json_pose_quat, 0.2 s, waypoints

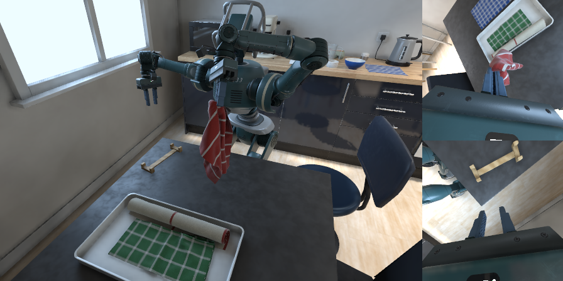R 403 -249 241, 11 14 -98, 99 -9 10, 30. L 496 256 413, 50 29 -82, -36 -79 -49, 2. Base. Camera 1022 682 705, -64 -55 -54, -66 75 0
{"right": {"position": [0.403, -0.249, 0.241], "rotation": [0.014, -0.733, -0.675, -0.086], "gripper": 0.030}, "left": {"position": [0.496, 0.256, 0.413], "rotation": [0.212, -0.922, 0.242, -0.215], "gripper": 0.002}, "base": [0.000, 0.000, 0.000]}

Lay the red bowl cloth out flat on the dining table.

{"right": {"rotation": [0.013, -0.733, -0.675, -0.086]}, "left": {"position": [0.496, 0.256, 0.414], "rotation": [0.212, -0.923, 0.241, -0.214], "gripper": 0.000}, "base": [-0.003, -0.002, 0.111]}
